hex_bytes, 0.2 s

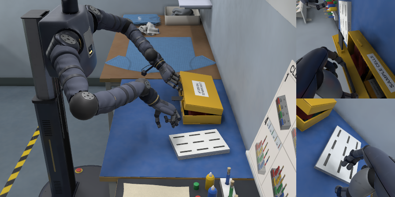R 67 828 1276, 0 100 0, 99 0 12, 44, tips 15 18 124, 24 76 125, 6 77 125, -10 40 66, -21 39 59. L 152 827 1642, 79 61 0, 0 0 100, 44, tips 15 -6 124, 14 -85 125, 6 -45 63, -10 -43 56, -22 -42 51. Base. Camera 946, -1 48 88, 100 1 0

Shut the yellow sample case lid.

8008008008008008008B0800800800800800800800800800800800800800800800864801825800800800B29800800800800800800800800800800800800800800800800800800
